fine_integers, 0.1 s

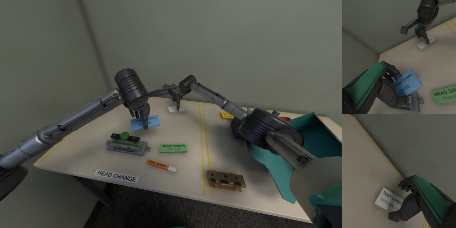R 717 -231 864, 2 0 -100, 100 -6 2, 76, tips 15 1 125, 21 92 125, 4 92 125, -12 93 122, -27 94 107. L 496 -24 972, 2 0 -100, -100 1 -2, 51, tips 15 -7 124, 21 -73 126, 4 -73 125, -13 -73 122, -28 -68 109. Base. Head -15 32. Camera 152 -24 1284, 73 -23 -64, -26 -96 4
71730,-23058,86413,22793,21471,185,7576,1510,145,12463,2100,9221,12503,404,9220,12533,-1243,9311,12165,-2722,9381,10749,49627,-2353,97228,-22031,22220,-226,5083,1494,-745,12430,2118,-7327,12551,400,-7331,12517,-1289,-7261,12164,-2786,-6816,10909,0,0,0,-2695,5546

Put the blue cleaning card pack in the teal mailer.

71536,-23107,84464,22793,21476,174,7295,1510,345,12463,2100,8821,12503,404,8920,12534,-1243,9011,12165,-2722,9181,10849,49633,-2330,97225,-22031,22220,-226,3611,1508,-2474,12328,2093,-6347,12361,416,-6858,12392,-1276,-7067,12078,-2781,-6802,10907,2,-2,-1,-2695,5546
